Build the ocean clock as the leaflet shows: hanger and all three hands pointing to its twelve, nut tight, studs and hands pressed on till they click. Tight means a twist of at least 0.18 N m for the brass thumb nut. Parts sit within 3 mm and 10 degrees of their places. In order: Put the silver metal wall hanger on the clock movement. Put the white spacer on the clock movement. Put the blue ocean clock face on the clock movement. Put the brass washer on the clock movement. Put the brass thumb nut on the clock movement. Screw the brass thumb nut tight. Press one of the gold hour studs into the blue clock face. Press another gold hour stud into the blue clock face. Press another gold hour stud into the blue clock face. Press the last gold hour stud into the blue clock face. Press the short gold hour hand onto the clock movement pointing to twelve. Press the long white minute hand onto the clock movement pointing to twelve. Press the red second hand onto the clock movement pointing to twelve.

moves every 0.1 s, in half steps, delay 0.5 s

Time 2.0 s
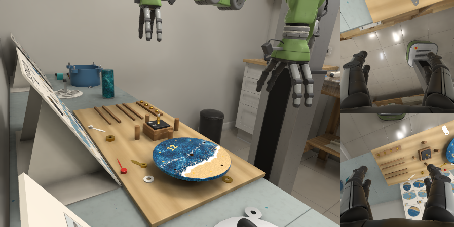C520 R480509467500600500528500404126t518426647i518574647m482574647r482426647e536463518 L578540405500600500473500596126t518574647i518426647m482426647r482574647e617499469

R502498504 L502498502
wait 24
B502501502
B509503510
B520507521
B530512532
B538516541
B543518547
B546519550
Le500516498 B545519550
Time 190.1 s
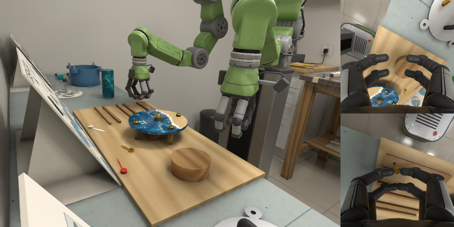C520 R469572487499600500579500439010t518487630i518513631m482506630r482494630e530531531 L537555371500600500447500415033t518525631i518475631m482475630r482524631e578514432

R517496401
R517498401
R515498407
R512498419
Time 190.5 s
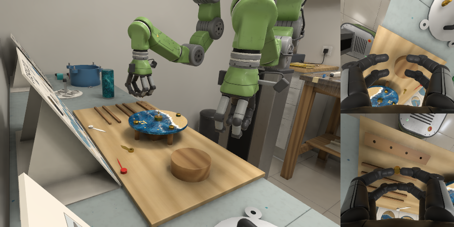C520 R473566466499600501579501439010t518487630i518513631m482506630r482494630e523526520 L537555371500600500447500415033t518525631i518475631m482475630r482524631e578514432

R511498441
R508498460
R503498482
R500498498
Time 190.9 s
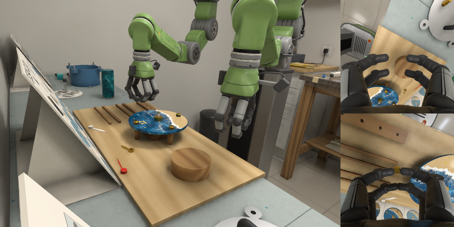C520 R476566447500600501579501439010t518487630i518513631m482506630r482494630e518524506 L537555371500600500447500415033t518525631i518475631m482475630r482524631e578514433

hold
hold
hold
hold
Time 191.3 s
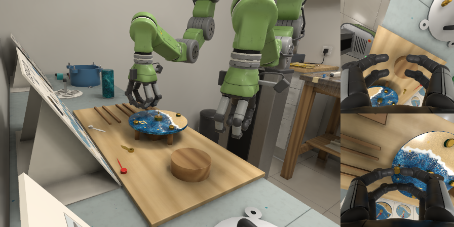C520 R478565434500600500579501439010t518487630i518513631m482506630r482494630e516522499 L537555371500600500447500415033t518525631i518475631m482475630r482524631e578514433

hold
hold
hold
hold
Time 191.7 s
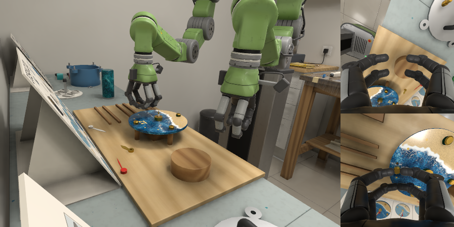C520 R478565434500600500579500439010t518487630i518513631m482506630r482494630e516522499 L537555371500600500447500415033t518525631i518475631m482475630r482524631e578514433

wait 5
R504500504
R506500506500500498500
R506502508
R505502510500498498500
R504504508
R502504504
R502504502
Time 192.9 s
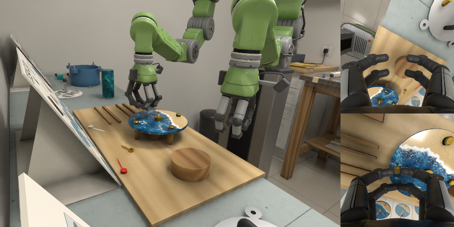C520 R479566434500600500579500439010t518487630i518513631m482506630r482494630e516522499 L537555371500600500447500415033t518525631i518475631m482475630r482524631e578514433

R502504502
R500504502
R500504502
hold
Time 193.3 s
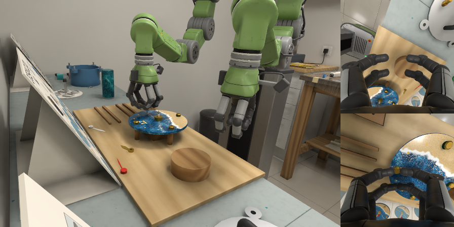C520 R479567435501600500580499440010t518487630i518513631m482506630r482494630e517523500 L537555371500600500447500415033t518525631i518475631m482475630r482524631e578514433

R500502502
R500502502
R502502504
R502504504
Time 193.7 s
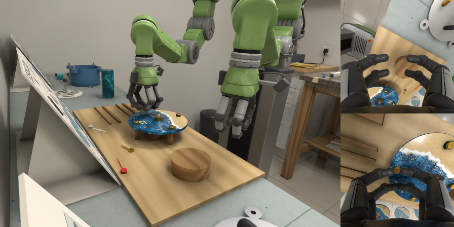C520 R479568435501600500580499440010t518487630i518513631m482506630r482494630e517523500 L537555371500600500447500415033t518525631i518475631m482475630r482524631e578514433

hold
hold
R500500502
hold
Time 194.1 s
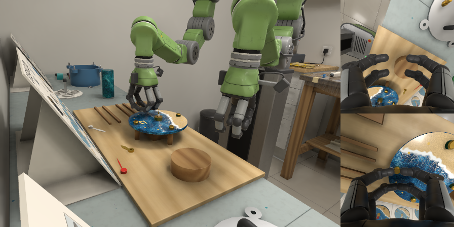C520 R479569435501600500580499440010t518487630i518513631m482506630r482494630e517524500 L537555371500600500447500415033t518525631i518475631m482475630r482524631e578514433

hold
hold
Rt500507495i500488493m500490494r500510494
R500502502t500512492i500482488m500484489r500516489
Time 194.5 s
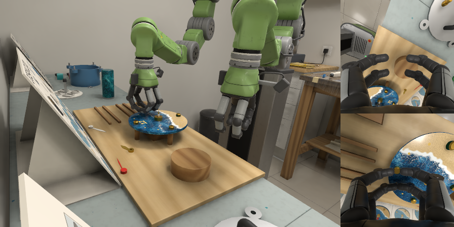C520 R479569435501600500580499440010t518487630i518513631m482506630r482494630e517524500 L537555371500600500447500415033t518525631i518475631m482475630r482524631e578514433

R500504502t500513491i500480486m500482487r500518487
R500506502t500514491i500479486m500481487
R502508502r500518488
R502512502
R502514504
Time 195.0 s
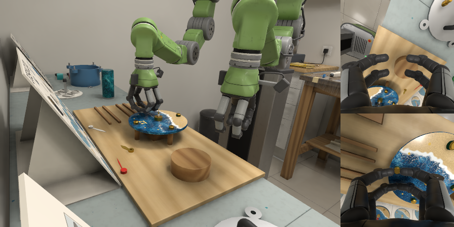C520 R479570435501600500580499440010t518487630i518513631m482505629r482494629e517524500 L537555371500600500447500415033t518525631i518475631m482475630r482524631e578514433

R502518504
hold
hold
R502510504
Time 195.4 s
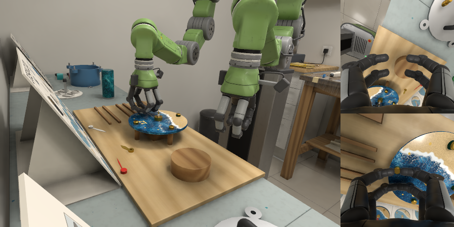C520 R479570435501600500580499440010t518488630i518514630m482505629r482495629e517524500 L537555371500600500447500415033t518525631i518475631m482475630r482524631e578514432

R502506504
R502502504
R502498502
R502498502500500500500
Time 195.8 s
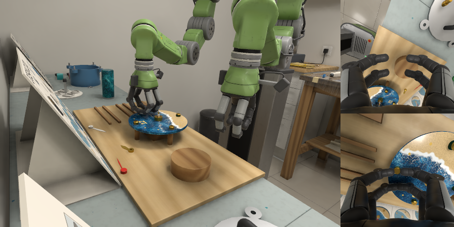C520 R479570435501600500580499440010t518488629i518514630m482505630r482495629e517524500 L537555371500600500447500415033t518525631i518475631m482475630r482524631e578514432

hold
hold
Rt500507496i500488494m500490494r500510494
Rt500500499i500499500m500499500r500501500
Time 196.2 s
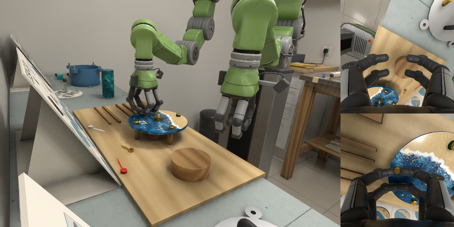C520 R479570435501600501580499440010t518488630i518513631m482505630r482495629e517524500 L537555371500600500447500415033t518525631i518475631m482475630r482524631e578514432

Rt500499500i500501500m500501500r500499500
Rt500498500i500502500m500501500r500499500
Rt500497500i500503500m500502499r500498499
Rt500497500i500504500m500502499r500498499
Rt500494500i500507500m500511500r500489500
Rt500496500i500505500m500511501
Ri500502500r500491501
hold
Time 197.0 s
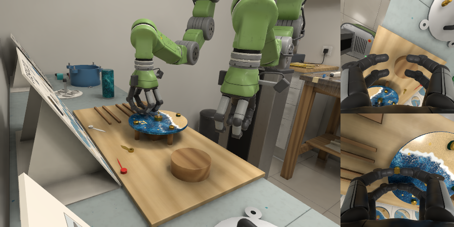C520 R480570435501600500580499440012t518486630i518514631m482507630r482493630e517524500 L537555371500600500447500415033t518525631i518475631m482475630r482524631e578514433

Ri500499500m500502500
hold
hold
hold
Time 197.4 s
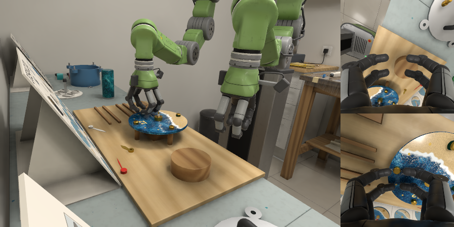C520 R480570435501600500580499440024t518481630i518520631m482517631r482483630e517524500 L537555371500600500447500415033t518525631i518475631m482475630r482524631e578514433

L480506505500500502500t500495500i500505500m500505500r500495500
L458516508502502504500
L437526511504502506500m500505500
L423530512504502508500t500500499i500503498m500503499r500497499
L413532513505504510500t500496497i500509495m500508496r500491496
L411532515505504510500t500501500i500501500m500501500r500499500
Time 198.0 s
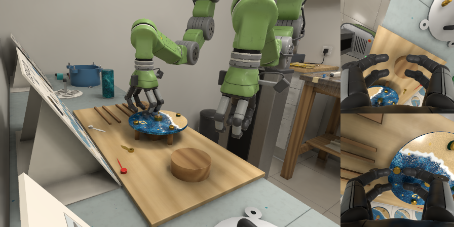C520 R480570435501600500580499440023t518480630i518519631m482519631r482481630e517524500 L535556371499600500447500415032t518524631i518476631m482476630r482524631e577514432

L411534515503502510500t500498500i500505499m500505499r500495499
L413534515503502510500t500501501i500496502m500496502r500504502
L413532515505502510500t500500501
L413532513505502510500i500496502
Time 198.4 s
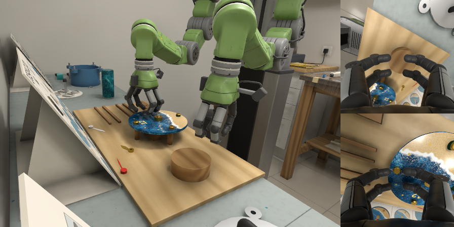C520 R479570435501600500580499440023t518480630i518519631m482519631r482481630e517524500 L519562373495600504445501416021t518520630i518482629m482482629r482518629e571515428

L421530512503502510500i500498501
L431524512501502510500
L449518509
L466510506500500504500
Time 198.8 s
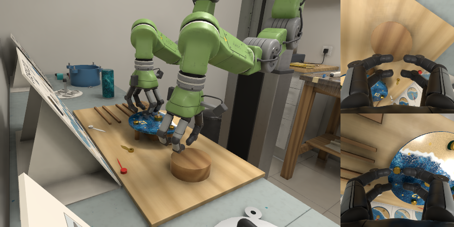C520 R480570435501600500580499440023t518480630i518519631m482519631r482481630e517524500 L501569375489599508444501417019t518519630i518484629m482484629r482516630e561515424

L484504505
L496500504
L502500502500500502500
L502498502
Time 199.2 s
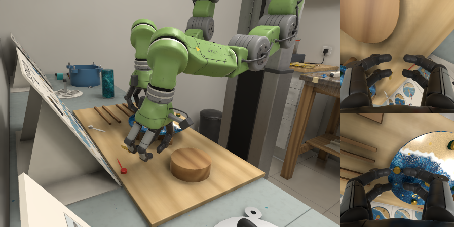C520 R479570435501600500580499440023t518480630i518519631m482519631r482481630e517524500 L484576377484598512442500418022t518519631i518481630m482481630r482519630e553514421

hold
hold
hold
hold
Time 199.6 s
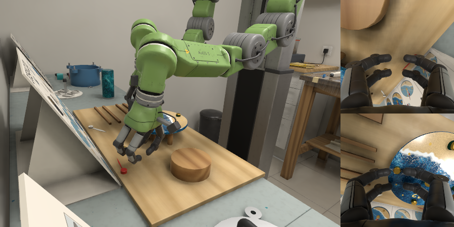C520 R480570435501600500580499440023t518480630i518519631m482519631r482481630e517524500 L481577378483598512443500418023t518519631i518481630m482481630r482519630e552513420

hold
L493492512498478496500
L487486521496456492500
L483486527495444490500
R500498504 L480488529495438490500
L480494531497434488500
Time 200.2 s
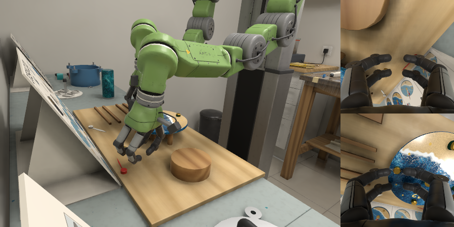C520 R479570435501600500580499440023t518480630i518519631m482519631r482481630e517524500 L481577378483598512443500418023t518519631i518481630m482481630r482519630e552513420

L478498529499434488500
L479504527501434488500
L481508527503436488500
L483510525503444490500
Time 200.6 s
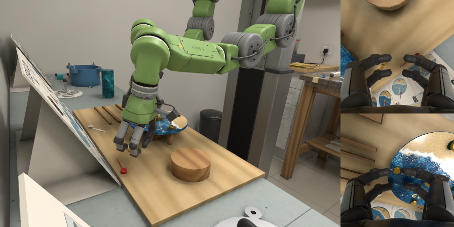C520 R479570435501600500580499440023t518480630i518519631m482519631r482481630e517524500 L478575383487599503479500402023t518519631i518481630m482481630r482519630e550512425

L487510521502454492500
L493504514502472496500
hold
hold
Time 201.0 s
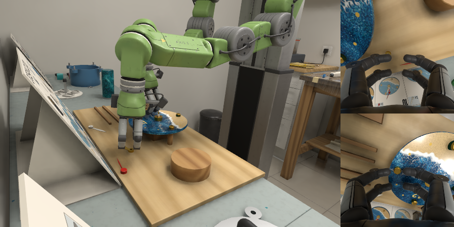C520 R479570435501600500580499440023t518480630i518519631m482519631r482481630e517524500 L473576388496600499528500404023t518519631i518481630m482481630r482519630e543508427

hold
L502498502500500500500
hold
hold
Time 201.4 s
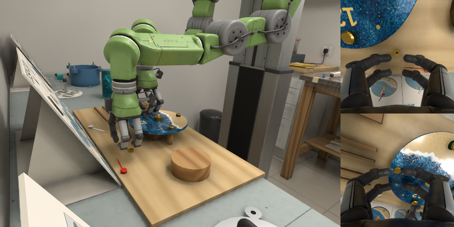C520 R479570435501600500580499440023t518480630i518519631m482519631r482481630e517524500 L471577391500600500549500413023t518519631i518481630m482481630r482519630e539505427

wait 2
L502514502500502500500
L502530502500504500500
L502530502
L502522500
hold
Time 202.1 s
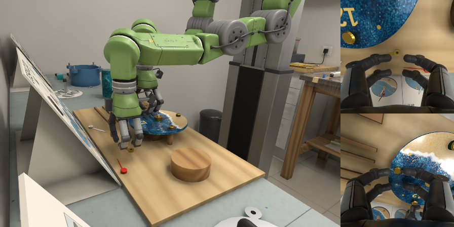C520 R479570435501600500580499440023t518480630i518519631m482519631r482481630e517524500 L471577391500600500549500413023t518519631i518481630m482481630r482519630e539505427

L502502502
hold
Lt500496500i500503500m500502500r500498500
Lt500494500i500505500m500504500r500495500
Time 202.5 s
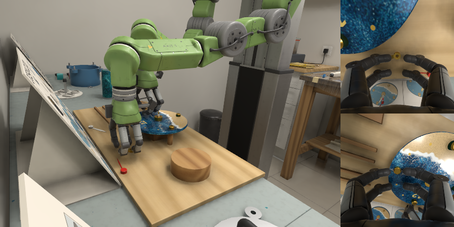C520 R479570435501600500580499440023t518480630i518519631m482519631r482481630e517524500 L471584391500600500547500412023t518519631i518481630m482481630r482519630e539506426

Lm500505500
Lt500496500i500505500m500505500r500495500
Li500505500m500505500r500495500
Lt500502500i500499500m500505500r500495500
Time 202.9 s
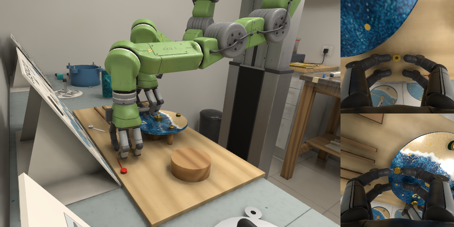C520 R479570435501600500580499440023t518480630i518519631m482519631r482481630e517524500 L471584391500600500548500412021t518519631i518481630m482481630r482519630e539507426

Li500499499m500505500r500495500
Lm500505500r500495500
Lm500505500r500495500
Lm500505500r500496500
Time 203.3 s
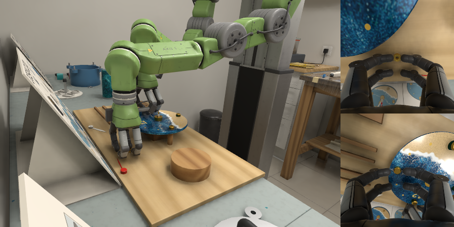C520 R479570435501600500580499440023t518480630i518519631m482519631r482481630e517524500 L471584391500600500548500412011t518513631i518486631m482486630r482514630e539507426

Lt500497499i500502500m500501499r500498499
Lt500495498i500506498m500504497r500495497
Lt500494500i500504501m500503500r500497500
Lt500499500i500500501m500501500r500499499
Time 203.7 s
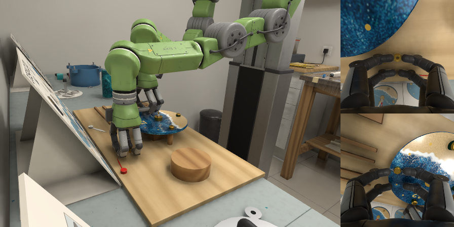C520 R479570435501600500580499440023t518480630i518519631m482519631r482481630e517524500 L471584391500600500548500412014t518515631i518485630m482492630r482507631e539507426

Lt500498499i500503499m500504498r500496498
Lt500497497i500505496m500505496r500494496
Lt500496498i500506497m500506497r500493497
hold
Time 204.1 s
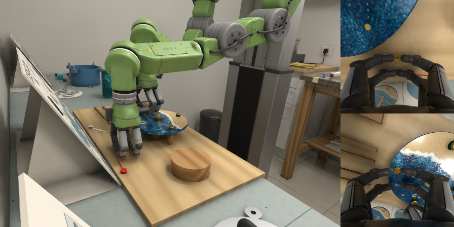C520 R479570435501600500580499440023t518480630i518519631m482519631r482481630e517524500 L471584391500600500548500412010t518513630i518487630m482493630r482506631e539507426

hold
L502494502
L502490502
L502486500
L506482496t500495498i500507497m500508496r500493496
L517480483t500495497i500508496r500492495
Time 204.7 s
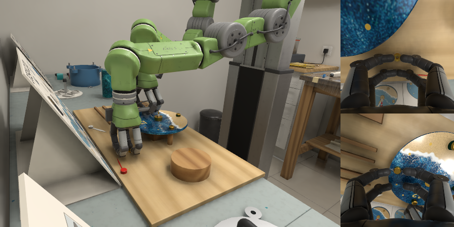C520 R479570435501600500580499440023t518480630i518519631m482519631r482481630e517524500 L471584391500600500548500412010t518512630i518487630m482493631r482505631e539507426

L530482468500502500500t500494497i500509496m500509495r500491495
L545492452
L549498443
L543500450
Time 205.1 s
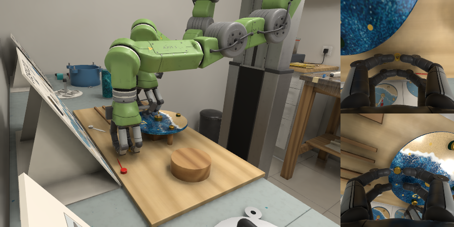C520 R479570435501600500580499440023t518480630i518519631m482519631r482481630e517524500 L471582391500600500548500412009t518512631i518487630m482493631r482505631e540506426

L530502468
L517508487
L506514498
L502512502
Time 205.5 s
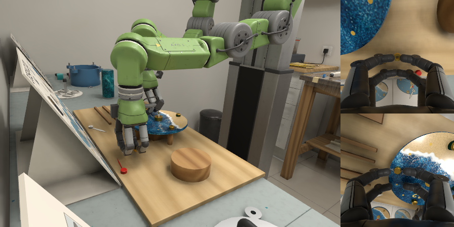C520 R479570435501600500580499440023t518480630i518519631m482519631r482481630e517524500 L480579381500600500547500412009t518512631i518487631m482494631r482505631e544507423

L500508502
L500506502
L500504502
hold
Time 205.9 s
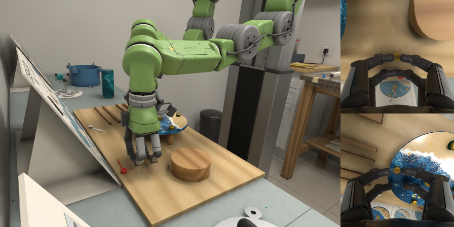C520 R479570435501600500580499440023t518480630i518519631m482519631r482481630e517524500 L484582376500600500547500412009t518512631i518487631m482494631r482505631e546508421

L502500504
hold
L502500502500502500500
hold
